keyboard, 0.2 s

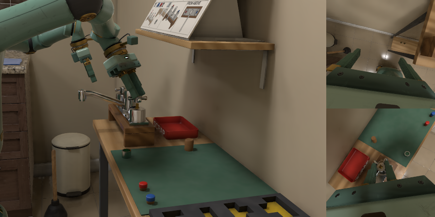R -66 236 1062, 50 82 -28, -48 0 -88, 24. L -278 266 1476, 33 94 10, 29 0 -96, 110. Base. Camera 385, 1 25 97, 100 -4 0

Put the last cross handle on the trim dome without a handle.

R> f3 x24
